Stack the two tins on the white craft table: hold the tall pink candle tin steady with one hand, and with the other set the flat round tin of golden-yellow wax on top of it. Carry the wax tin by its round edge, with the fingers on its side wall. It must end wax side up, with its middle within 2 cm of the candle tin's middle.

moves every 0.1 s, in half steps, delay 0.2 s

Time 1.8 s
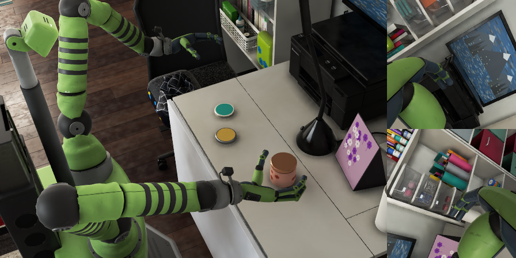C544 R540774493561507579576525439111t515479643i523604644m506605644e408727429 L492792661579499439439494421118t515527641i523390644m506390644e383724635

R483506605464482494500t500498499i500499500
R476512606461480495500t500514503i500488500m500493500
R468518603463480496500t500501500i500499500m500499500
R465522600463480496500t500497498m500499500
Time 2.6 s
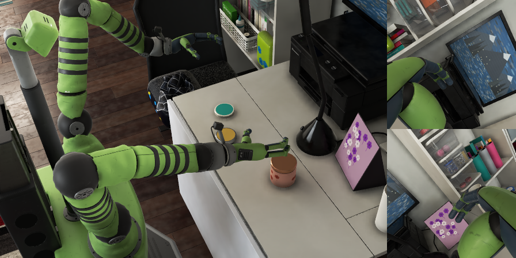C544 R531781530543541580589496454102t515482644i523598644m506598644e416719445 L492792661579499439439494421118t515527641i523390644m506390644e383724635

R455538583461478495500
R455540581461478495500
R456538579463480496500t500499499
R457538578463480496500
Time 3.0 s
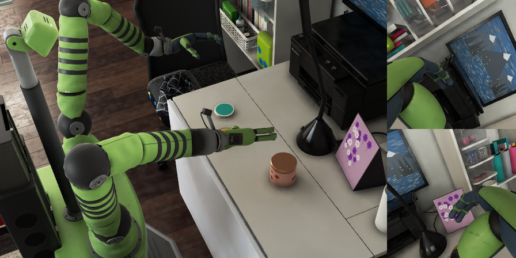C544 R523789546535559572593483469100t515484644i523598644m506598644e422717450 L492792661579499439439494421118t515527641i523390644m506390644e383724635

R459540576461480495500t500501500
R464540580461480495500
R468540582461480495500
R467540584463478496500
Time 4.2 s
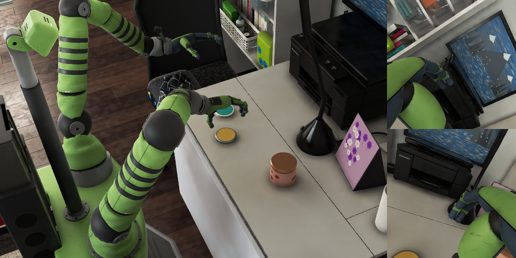C544 R505816589522594526593472522100t515484643i523598644m506598644e464725484 L492792661579499439439494421118t515527641i523390644m506390644e383724635

R498564544482490497500
R503548525e529534546
R505530510
R504516501
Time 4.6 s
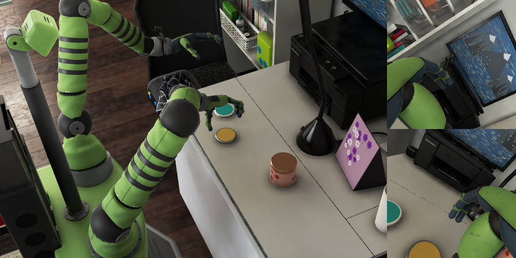C544 R503831602523597509590476536100t515484643i523598644m506598644e472733502 L492792662579499439439494421118t515527641i523390644m506390644e383724635

hold
hold
hold
hold
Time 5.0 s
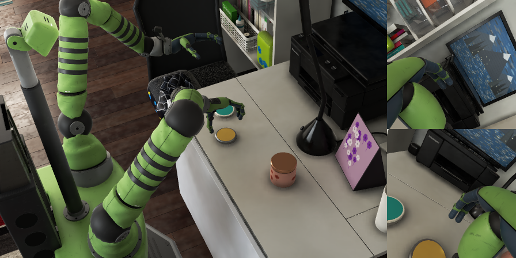C544 R504834603523597509590475537100t515484643i523598644m506598644e475736505 L492792662579499439439494421118t515527641i523390644m506390644e383724635

hold
R499496497
hold
R497496497
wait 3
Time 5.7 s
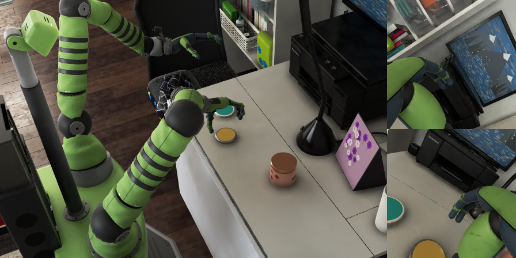C544 R504834603523597509590475537100t515484643i523598644m506598644e475736505 L492792662579499439439494421118t515527641i523390644m506390644e383724635

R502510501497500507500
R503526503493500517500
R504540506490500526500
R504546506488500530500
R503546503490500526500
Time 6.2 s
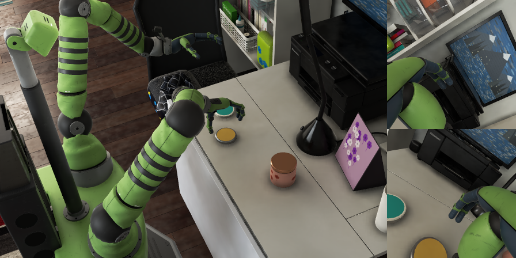C544 R503835603520598508590478537100t515484643i523598644m506598644e476737506 L492792662579499439439494421118t515527641i523390644m506390644e383724635

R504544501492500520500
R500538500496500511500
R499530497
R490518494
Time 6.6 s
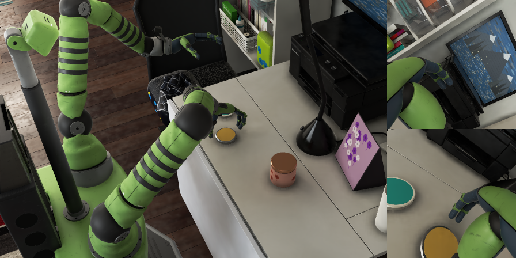C544 R503844604503600501593496538100t515484643i523598644m506598644e481743508 L492792662579499439439494421118t515527641i523390644m506390644e383724635

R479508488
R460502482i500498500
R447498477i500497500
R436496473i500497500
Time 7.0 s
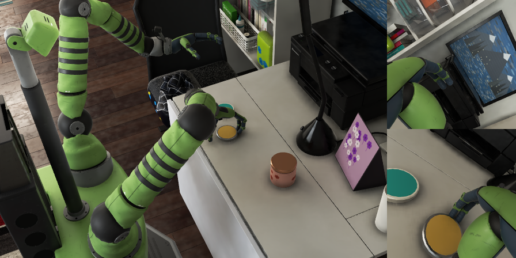C544 R502849603500600500593500538101t515484643i523601644m506599644e482744510 L492792662579499439439494421118t515527641i523390644m506390644e383724635

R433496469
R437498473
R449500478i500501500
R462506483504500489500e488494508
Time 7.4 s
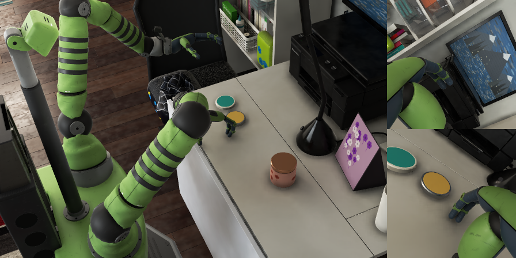C544 R491849599500600500593500538100t515484643i523598644m506599644e479740508 L492792662579499439439494421118t515527641i523390644m506390644e383724635

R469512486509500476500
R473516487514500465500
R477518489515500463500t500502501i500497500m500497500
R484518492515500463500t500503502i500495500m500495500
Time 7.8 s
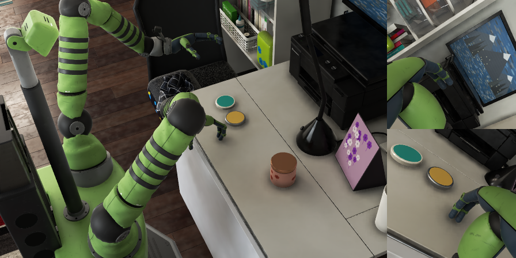C544 R484850596507600503592493538100t515484643i523599644m506599644e476738509 L492792662579499439439494421118t515527641i523390644m506390644e383724635

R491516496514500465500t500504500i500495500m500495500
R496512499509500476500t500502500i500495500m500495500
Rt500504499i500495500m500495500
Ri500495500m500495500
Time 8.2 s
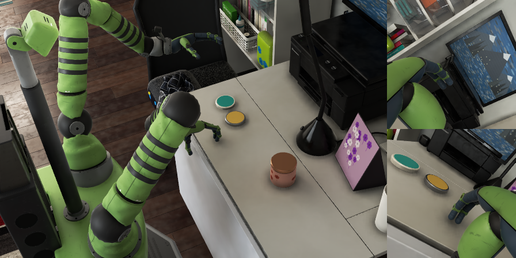C544 R482853595530595512588468536093t515486644i523594644m506594644e472740519 L492792662579499439439494421118t515527641i523390644m506390644e383724635

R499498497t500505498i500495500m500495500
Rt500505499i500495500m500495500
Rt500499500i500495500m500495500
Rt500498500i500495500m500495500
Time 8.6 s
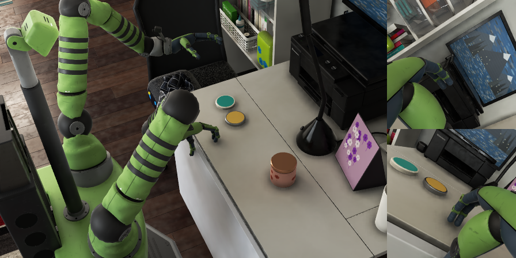C544 R482854595534593513586463535085t515489643i523588644m506588644e472741521 L492792662579499439439494421118t515527641i523390644m506390644e383724635

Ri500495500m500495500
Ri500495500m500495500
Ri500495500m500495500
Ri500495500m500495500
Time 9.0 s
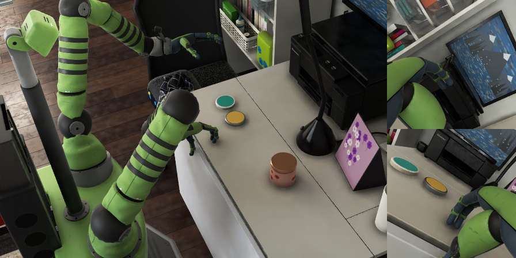C544 R482854595534593513586463535079t515488643i523582644m506582644e472741521 L492792662579499439439494421118t515527641i523390644m506390644e383724635

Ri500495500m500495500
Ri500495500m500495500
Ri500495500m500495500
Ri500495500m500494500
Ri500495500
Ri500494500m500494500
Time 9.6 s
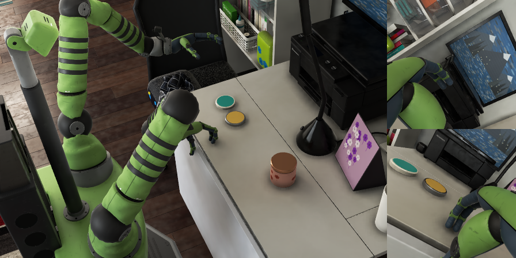C544 R482853595535593514586463535072t515488643i523574644m506576644e472741521 L492792662579499439439494421118t515527641i523390644m506390644e383724635

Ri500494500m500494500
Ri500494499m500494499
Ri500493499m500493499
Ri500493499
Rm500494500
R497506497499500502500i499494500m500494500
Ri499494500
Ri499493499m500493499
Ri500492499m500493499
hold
